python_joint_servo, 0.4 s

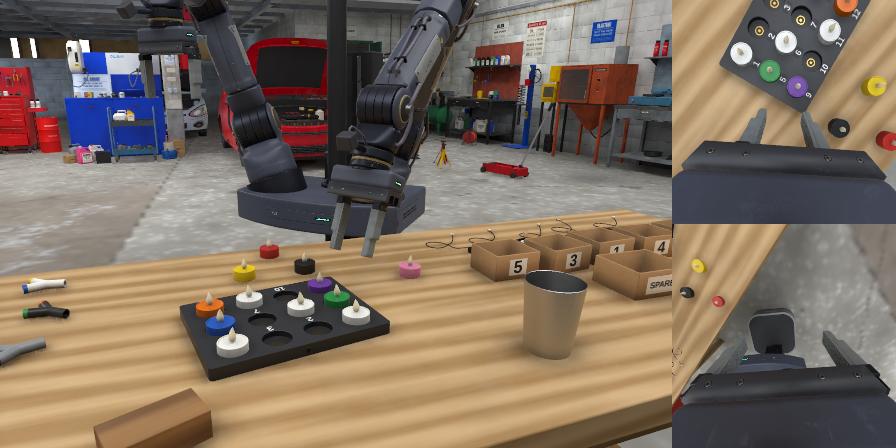R joints -23 14 1 84 -19 90 25, 422 -150 302, 0 0 -100, 0 -100 0, 110. L joints 17 27 7 102 -27 30 -5, 530 295 75, 37 -7 -93, -20 -98 0, 50. Torso joints 506. Camera 1188 584 318, -87 -42 -28, -43 90 0
right.servo_j([-0.398, 0.252, 0.017, 1.467, -0.323, 1.570, 0.438])
right.gripper.move(0.110)
left.servo_j([0.293, 0.463, 0.126, 1.783, -0.478, 0.519, -0.088])
left.gripper.move(0.050)
torso.move(0.506)

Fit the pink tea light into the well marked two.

right.servo_j([-0.397, 0.253, 0.016, 1.466, -0.324, 1.570, 0.438])
left.servo_j([0.413, 0.313, 0.095, 1.928, -0.427, 0.574, -0.168])
